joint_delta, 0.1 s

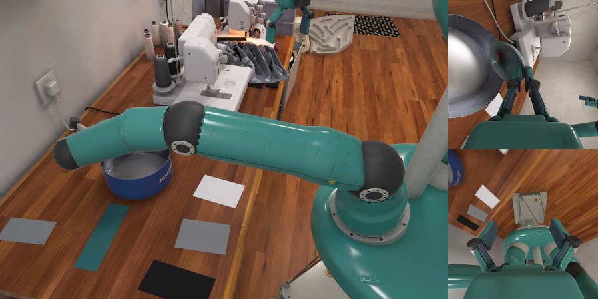R joints -42 44 59 -15 91 44, 462 82 390, 0 0 -100, 0 -100 0, 96. L joints 49 56 50 54 83 -43, 575 483 189, 59 -72 -37, 5 -42 91, 5. Torso joints 540. Camera -182 650 759, 64 -38 -66, -51 -86 0

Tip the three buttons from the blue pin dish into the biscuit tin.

L533528490583547489495
